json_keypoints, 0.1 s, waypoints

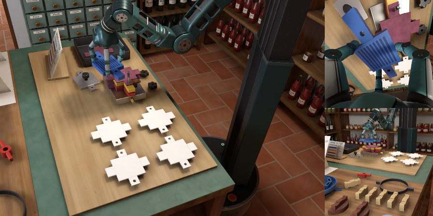R 548 130 172, -1 -1 -100, -93 37 1, 95, tips 0 -60 153, 44 25 152, -49 28 153. Base. Camera 363 1169 856, -3 -76 -65, -100 -1 6
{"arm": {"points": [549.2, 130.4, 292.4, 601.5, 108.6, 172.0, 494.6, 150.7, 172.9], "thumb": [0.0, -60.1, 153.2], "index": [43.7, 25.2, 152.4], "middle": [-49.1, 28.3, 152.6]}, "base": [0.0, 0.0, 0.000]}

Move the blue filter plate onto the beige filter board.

{"arm": {"points": [589.7, 169.1, 256.5, 638.6, 159.4, 136.4, 539.9, 179.0, 136.7], "thumb": [0.0, -46.9, 153.1], "index": [27.7, 15.5, 149.5], "middle": [-28.2, 16.6, 150.3]}}
